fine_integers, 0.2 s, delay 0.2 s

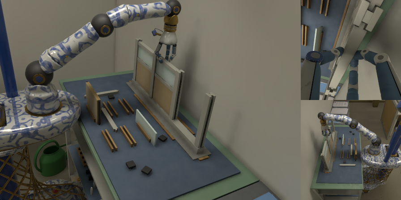R 637 -76 302, -1 -1 -100, 99 -13 -1, 13, tips 0 -23 146, 10 8 142, 0 8 144. Base. Camera -43 -1129 818, 43 74 -51, 89 -46 9
63740,-7615,30158,23598,20706,-299,1333,0,-2335,14609,987,761,14200,21,818,14394,0,0,0

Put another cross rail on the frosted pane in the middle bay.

63695,-7591,30004,23590,20701,-313,2456,0,862,12804,-1713,-987,11906,2810,-1592,11196,-1,1,0
